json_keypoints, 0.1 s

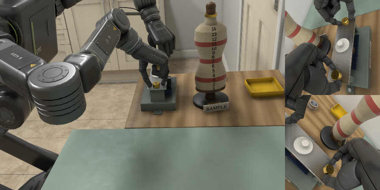R 472 -87 96, 0 0 -100, 97 24 0, 15, tips 15 27 124, 15 68 125, 6 45 63, -10 43 56, -22 42 51. L 474 70 97, 0 1 -100, -55 83 1, 13, tips 14 -27 124, 15 -67 125, 7 -44 74, -10 -39 65, -22 -39 60. Base. Camera 560 -923 518, -14 87 -48, 99 10 -10
{"right": {"points": [472.5, -86.9, 216.1, 455.4, -90.9, 96.1, 489.0, -82.8, 96.0], "thumb": [15.4, 27.0, 124.3], "index": [14.7, 67.6, 125.4], "middle": [6.4, 45.4, 62.8], "ring": [-9.8, 42.7, 55.9], "little": [-22.1, 41.5, 50.6]}, "left": {"points": [474.5, 69.0, 217.4, 465.2, 83.7, 97.5, 483.7, 55.9, 97.3], "thumb": [14.3, -26.9, 123.9], "index": [15.2, -67.2, 125.5], "middle": [6.7, -43.5, 73.9], "ring": [-10.2, -39.4, 65.3], "little": [-21.7, -38.9, 59.8]}, "base": [0.0, 0.0, 0.000]}

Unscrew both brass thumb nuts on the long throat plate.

{"right": {"points": [472.9, -86.2, 216.0, 455.2, -84.0, 96.1, 489.7, -88.2, 95.9], "thumb": [15.8, 27.7, 124.3], "index": [15.7, 66.7, 125.4], "middle": [6.4, 45.4, 63.8], "ring": [-9.8, 42.7, 56.9], "little": [-22.1, 41.5, 51.6]}, "left": {"points": [474.1, 69.2, 218.3, 470.9, 85.4, 98.2, 478.5, 52.7, 98.3], "thumb": [13.5, -27.2, 123.9], "index": [15.0, -66.5, 124.7], "middle": [6.6, -43.8, 73.2], "ring": [-10.1, -40.4, 66.0], "little": [-21.5, -38.9, 59.9]}, "base": [0.0, -0.2, 0.000]}
